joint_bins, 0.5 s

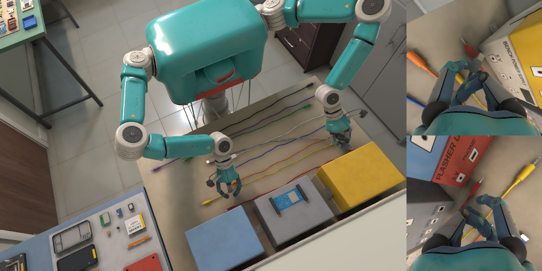R joints 92 41 -99 107 48 -73 -71, 541 -138 48, 63 -12 -77, -76 13 -64, 0, tips 0 24 80, 14 0 124, 0 -5 96, -14 0 123. L joints 102 67 -124 117 41 -52 -68, 529 338 48, 62 17 -77, 74 20 64, 0, tips 0 -24 80, 13 0 123, 0 5 96, -14 0 124. Torso joints 423. Base. Camera 774 -205 1021, -46 6 -89, 36 92 -13

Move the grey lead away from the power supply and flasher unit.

127 125 127 125 123 130 128 0 128 129 129 128 128 128 128 128 128 128 128 128 125 128 128 124 122 131 127 0 128 128 128 128 128 128 128 128 128 128 128 128 127 128 128 128
